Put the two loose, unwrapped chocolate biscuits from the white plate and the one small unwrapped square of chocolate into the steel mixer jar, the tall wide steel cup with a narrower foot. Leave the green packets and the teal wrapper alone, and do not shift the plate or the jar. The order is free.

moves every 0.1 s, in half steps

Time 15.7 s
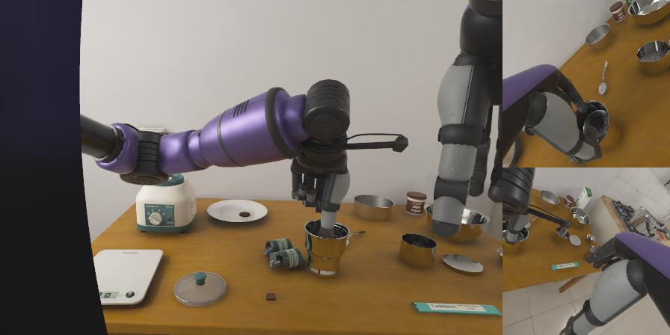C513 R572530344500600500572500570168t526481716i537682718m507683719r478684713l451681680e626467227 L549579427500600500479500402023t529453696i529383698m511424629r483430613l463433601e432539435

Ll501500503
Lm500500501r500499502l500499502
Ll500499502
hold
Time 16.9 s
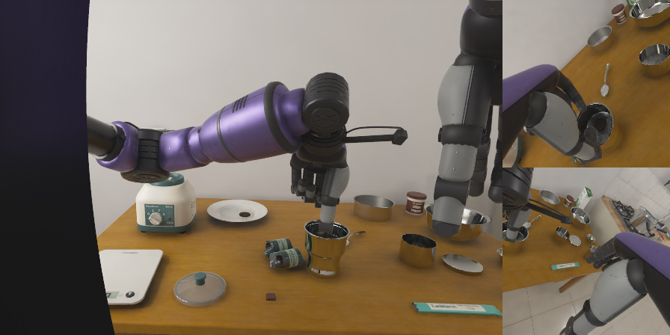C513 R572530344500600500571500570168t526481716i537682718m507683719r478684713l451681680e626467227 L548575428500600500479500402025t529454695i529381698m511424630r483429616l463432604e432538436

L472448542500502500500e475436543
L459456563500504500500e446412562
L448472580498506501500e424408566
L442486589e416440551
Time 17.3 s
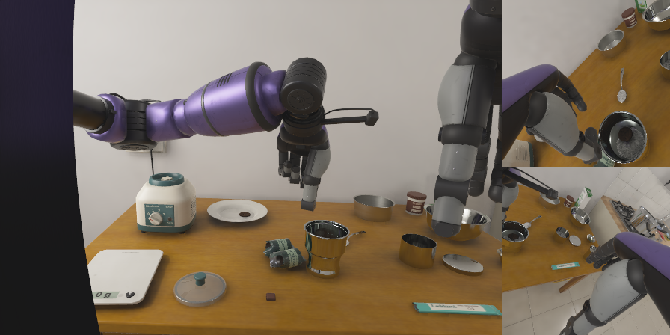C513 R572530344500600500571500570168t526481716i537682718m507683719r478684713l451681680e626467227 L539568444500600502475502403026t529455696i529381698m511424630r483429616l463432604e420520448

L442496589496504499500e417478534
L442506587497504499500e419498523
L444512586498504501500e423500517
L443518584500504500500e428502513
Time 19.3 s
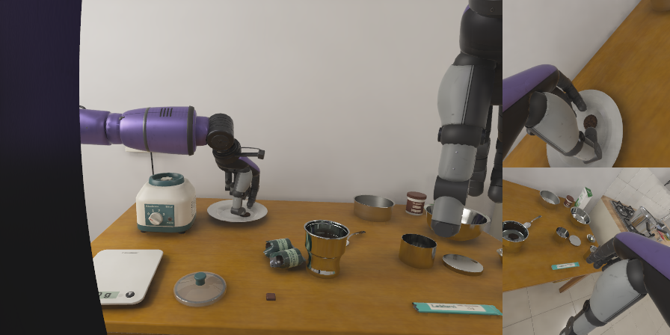C513 R572530344500600500571500570168t526481716i537682718m507683719r478684713l451681680e626467227 L497601510500600500464500407026t529455696i529381698m511424630r483429616l463432604e361521454

hold
hold
L500502500
L501506502
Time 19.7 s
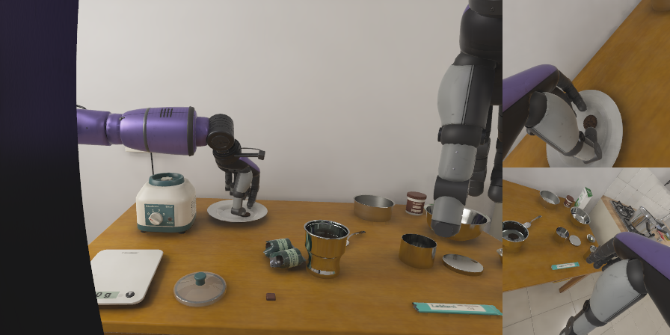C513 R572530344500600500572500570168t526481716i537682718m507683719r478684713l451681680e626467227 L497602510500600500464500407026t529455696i529381698m511424630r483429616l463432604e361522453

L501508502
L499508503500500500500
L498508501
L499508498
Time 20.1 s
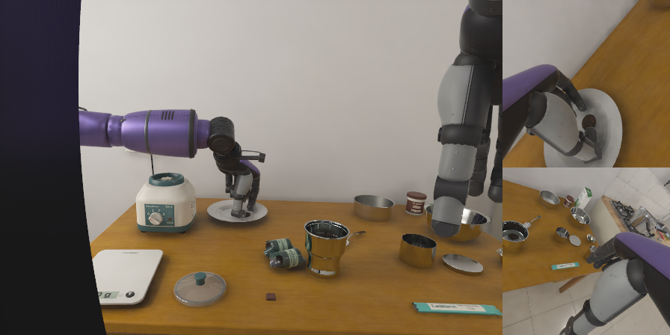C513 R572530344500600500572500570168t526481716i537682718m507683719r478684713l451681680e626467227 L497604511500600500464500407026t529455696i529381698m511424630r483429616l463432604e362522453

L499508496
L499508498
L499508498
L499510498
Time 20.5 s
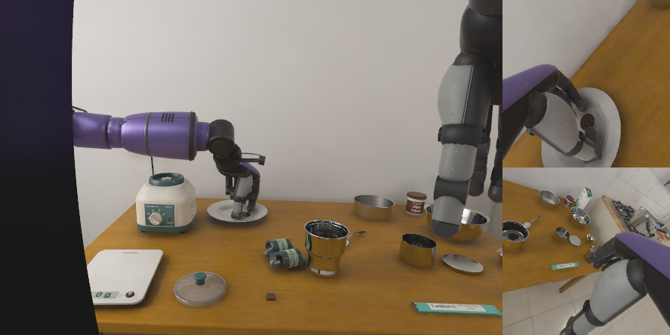C513 R572529344500600500572500570168t526481716i537682718m507683719r478684713l451681680e626467227 L497606511500600500464501407026t529455696i529381697m511424630r483429616l463432604e362523453

R499500498 L499498498
hold
R497498499
hold
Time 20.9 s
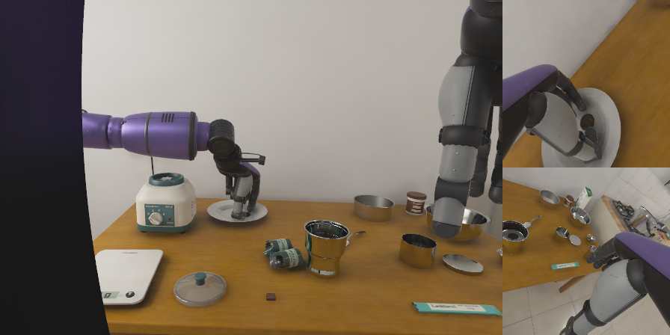C513 R572530344500600500571500570168t526481716i537682718m507683719r478684713l451681680e626467227 L497606511500600500464500407026t529455696i529381697m511424630r483429616l463432604e362523453

hold
hold
Lt500495500i500505501
hold
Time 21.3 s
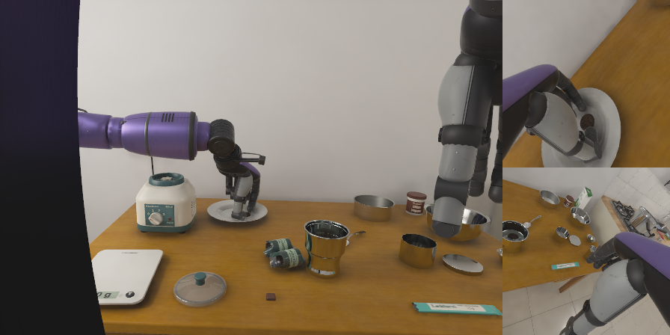C513 R572530344500600500571500570168t526481716i537682718m507683719r478684713l451681680e626467227 L497606511500600500464500407023t529453696i529383698m511424630r483429616l463432604e362523453

L497502497
Lt501494500i501506500
hold
Li501505500
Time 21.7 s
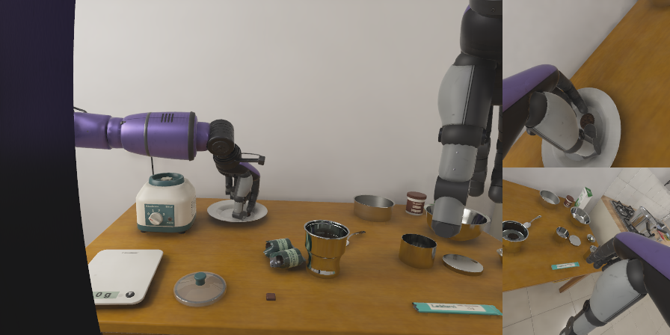C513 R572530344500600500572500570168t526481716i537682718m507683719r478684713l451681680e626467227 L497606511500600501464501407015t530448696i530388698m511424630r483429616l463432604e361524453

Lt500501499i500501499
L499504498t500498498i500504498m500500498r500500498l501500498
Lt500495498i501507498m500501494r500500495l501499495
Lt501493498i501507498
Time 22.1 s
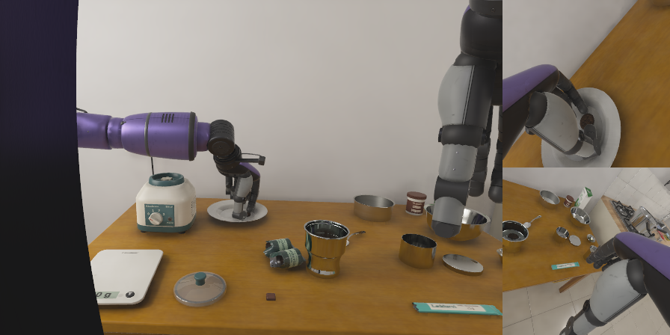C513 R572530344500600500572500570168t526481716i537682718m507683719r478684713l451681680e626467227 L497606511500600500464501407015t529449695i530390697m511425626r483429612l463431600e362524453

Lm500500494r499500495l501499496
Lt501491498i501507498m500500494r499500495l501499496
Lm500500494r500499495l501499496
L499504496m500500495r500499495l500499496
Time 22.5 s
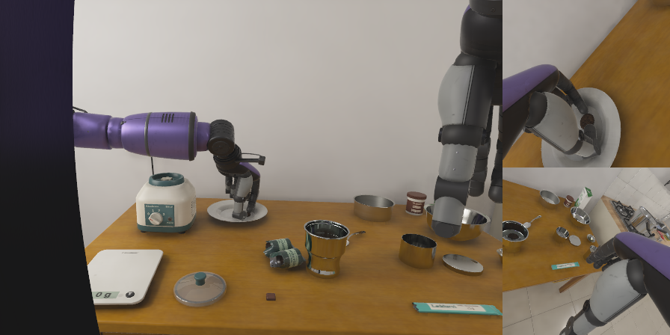C513 R572530344500600500572500570168t526481716i537682718m507683719r478684713l451681680e626467227 L497606511500600500464501407014t529448696i530390697m511425618r483429606l463430595e362524453

Lm500500495r500499495l500499496
Lm500500495r499499495l500499496
Lm500499496r500499495l500499496
hold
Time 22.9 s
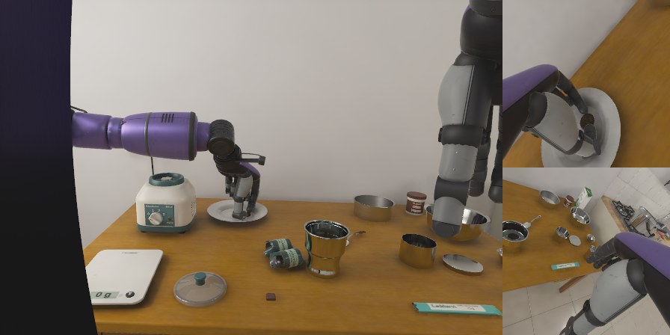C513 R572530344500600500572500570168t526481716i537682718m507683719r478684713l451681680e626467227 L497606511500600500464501407015t529448696i530390697m511424612r483428600l462428590e362524453

Lm500498498r500498497l500498498
hold
Lm500498498r499497499
L499502496
L501494496
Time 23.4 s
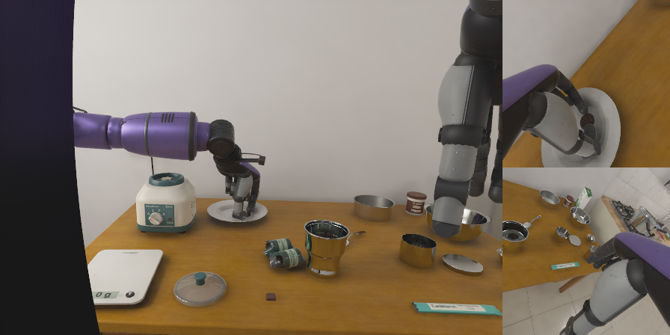C513 R572530344500600500572500570168t526481716i537682718m507683719r478684713l451681680e626467227 L497606511500600500464500407016t529448696i530390698m511422610r482425598l461426589e362524453

L502486493
L504472488
L507460483
L512452479499502503500
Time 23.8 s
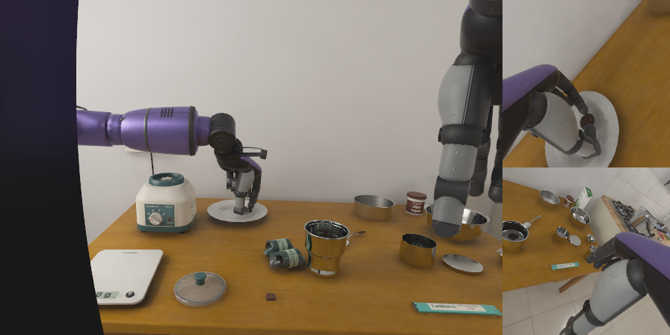C513 R572530344500600500571500570168t526481716i537682718m507683719r478684713l451681680e626467227 L499599508501600501464501407016t529448696i530390698m511421610r482425598l461426589e362523453

L517448471499506503500
L524442462499508503500
L529440449498510501500e541486509
L535438439498514501500
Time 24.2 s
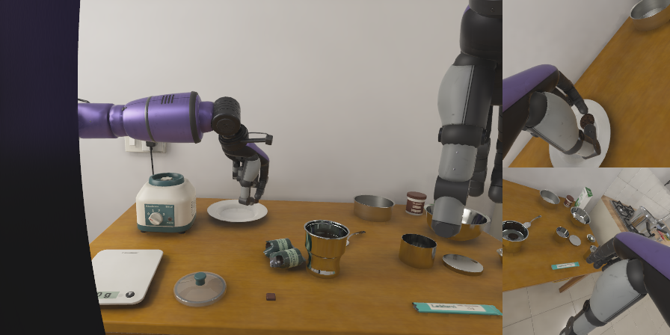C513 R572530344500600500572500570168t526481716i537682718m507683719r478684713l451681680e626467227 L505587499501600501458501409016t529448696i530390698m511421610r482425598l461426589e364519455

L542440432499518503500
L547448424497520503500
L548454419496520501500
L550460414498522501500e559498504
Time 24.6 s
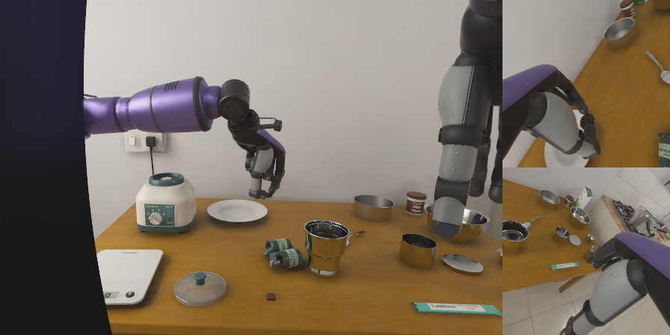C513 R572530344500600500572500570168t526481716i537682718m507683719r478684713l451681680e626467227 L515577482500600501445500416016t529448696i530390698m511421610r482425598l461426589e371517456

L550466414498522501500e563496503
L554472413498522501500e566502500
L554478413498522501500e567506497
L553486411496522501500e566512495
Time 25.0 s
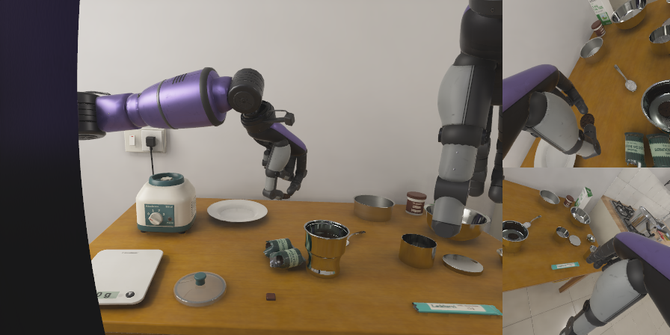C513 R572530344500600500572500570168t526481716i537682718m507683719r478684713l451681680e626467227 L527571463499600501432500427016t529448696i530390698m511421610r482425598l461426589e381516457

L551490412497520499500e563516492
L551496412497520499500e562516490
L552500409497520499500e566516489
L551506412497518499500e567518487
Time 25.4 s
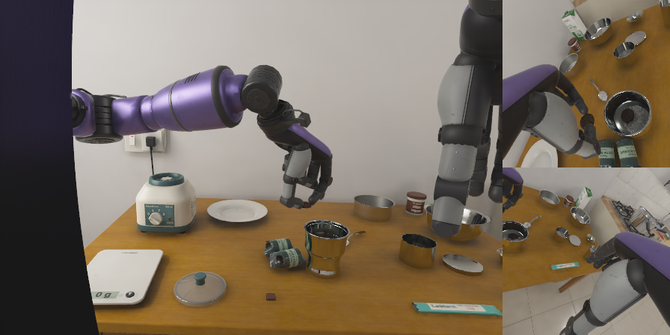C513 R572530344500600500572500570168t526481716i537682718m507683719r478684713l451681680e626467227 L539571443499600500422499438016t529448696i530390698m511421610r482425598l461426589e394518455

L547512417499514498500e562520484
L540514433499510498500
L529514445499506498500
L520514461497504497500
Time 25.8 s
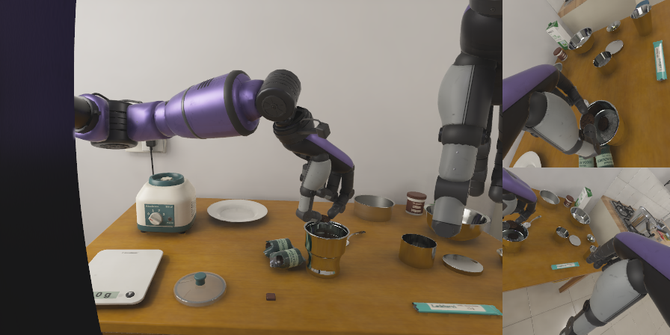C513 R572530344500600500572500570168t526481716i537682718m507683719r478684713l451681680e626467227 L548575429498600501418499443016t529448696i530390698m511421610r482425598l461426589e406521452

L514510474
hold
L501498496
hold
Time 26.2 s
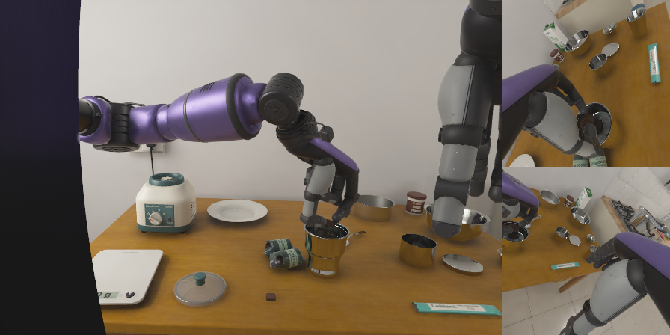C513 R572530344500600500571500570168t526481716i537682718m507683719r478684713l451681680e626467227 L549576427499600500417499444016t529448696i530390698m511421610r482425598l461426589e408522451

L497498499
hold
hold
hold
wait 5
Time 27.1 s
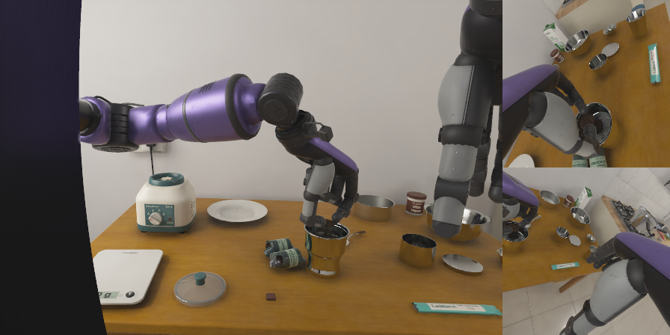C513 R572530344500600500572500570168t526481716i537682718m507683719r478684713l451681680e626467227 L549576427500600500417499444016t529448696i530390698m511421610r482425598l461426589e407523451

hold
L498508501
L498516501
L499516498
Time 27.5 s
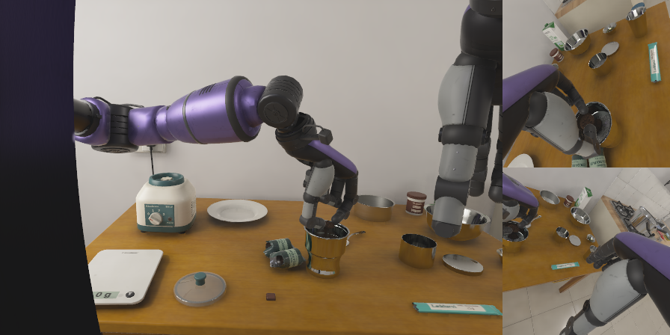C513 R572530344500600500572500570168t526481716i537682718m507683719r478684713l451681680e626467227 L549578427499600500417499444016t529448696i530390698m511421610r482425598l461426589e407524451

L499510498t502494498i501506498
L499504496502500499500t500498499i500502499
Lt500501500i500499500l500500501
Lt500502500i500498500l500500501
